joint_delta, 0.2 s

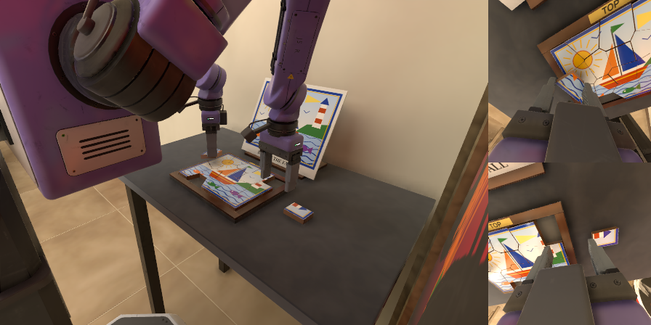R joints 142 18 14 125 -43 -34 63, 401 -210 857, 0 0 -100, -11 -99 0, 71. L joints 119 15 50 112 -55 -61 56, 405 39 863, 1 0 -100, -65 -76 0, 53. Torso joints 732. Base. Camera -75 -531 1179, 66 60 -44, 68 -73 2

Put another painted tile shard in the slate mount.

R534574429519459489442500 L561419482539533577784492 T499 B500500500
